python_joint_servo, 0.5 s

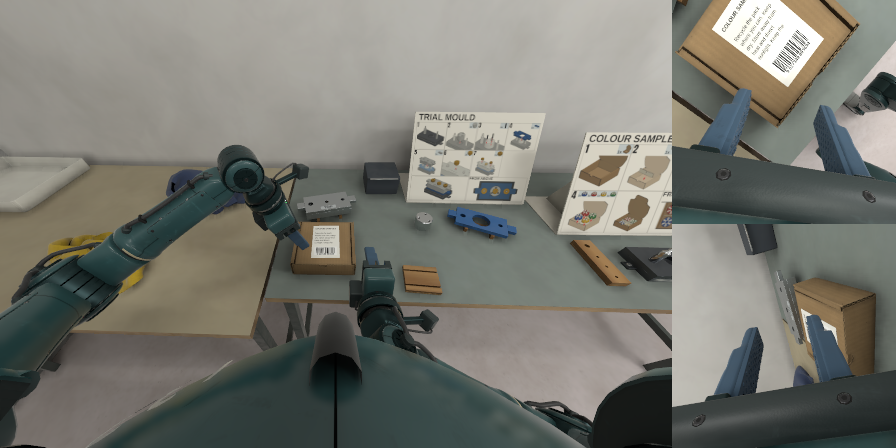R joints 7 22 -63 135 -46 -85 149, 382 -70 141, 94 -2 -34, -34 1 -94, 40. L joints 53 33 -52 109 66 -92 -5, 458 87 144, 15 -32 -94, -91 -42 -1, 57. Torso joints 407. Base. Head 0 46. Camera 110 0 537, 70 0 -72, 0 -100 0
right.servo_j([0.128, 0.375, -1.092, 2.350, -0.804, -1.491, 2.597])
right.gripper.move(0.040)
left.servo_j([0.920, 0.584, -0.901, 1.906, 1.147, -1.607, -0.083])
left.gripper.move(0.057)
torso.move(0.407)
base.move(0.000, 0.000, 0.000)
head.move(-0.001, 0.801)

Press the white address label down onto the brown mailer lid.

left.servo_j([0.923, 0.647, -0.858, 1.959, 1.204, -1.635, -0.089])
left.gripper.move(0.060)
